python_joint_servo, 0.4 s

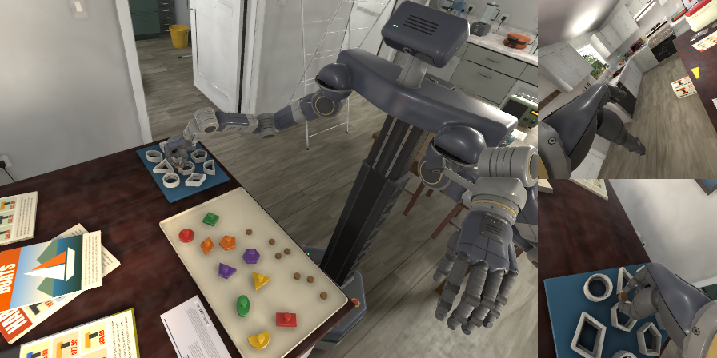R joints 65 50 -58 84 16 -83 46, 527 -489 65, 1 -1 -100, 64 -77 2, 9, tips 15 29 124, 16 62 125, 7 44 72, -10 40 64, -21 39 58. L joints 75 93 -45 109 59 -90 43, 489 381 409, 40 15 -91, -85 -31 -42, 96, tips 15 12 123, 21 -106 124, 4 -106 125, -13 -107 122, -28 -104 102. Torso joints 657. Base. Camera 880 356 821, -53 -52 -67, -77 63 12
right.servo_j([1.131, 0.875, -1.017, 1.469, 0.280, -1.454, 0.801])
right.gripper.move(0.009)
right.move_thumb(0.015, 0.029, 0.124)
right.move_index(0.016, 0.062, 0.125)
right.move_middle(0.007, 0.044, 0.072)
right.move_ring(-0.010, 0.040, 0.064)
right.move_little(-0.021, 0.039, 0.058)
left.servo_j([1.302, 1.630, -0.786, 1.896, 1.036, -1.573, 0.746])
left.gripper.move(0.096)
left.move_thumb(0.015, 0.012, 0.123)
left.move_index(0.021, -0.106, 0.124)
left.move_middle(0.004, -0.106, 0.125)
left.move_ring(-0.013, -0.107, 0.122)
left.move_little(-0.028, -0.104, 0.102)
torso.move(0.657)
base.move(0.000, 0.000, 0.000)

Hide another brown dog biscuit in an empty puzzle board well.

right.servo_j([1.058, 1.037, -0.922, 1.034, 0.337, -1.243, 0.737])
right.gripper.move(0.007)
right.move_thumb(0.016, 0.031, 0.124)
right.move_index(0.015, 0.061, 0.126)
right.move_middle(0.006, 0.044, 0.072)
right.move_ring(-0.010, 0.040, 0.063)
left.servo_j([1.303, 1.628, -0.787, 1.897, 1.036, -1.573, 0.746])
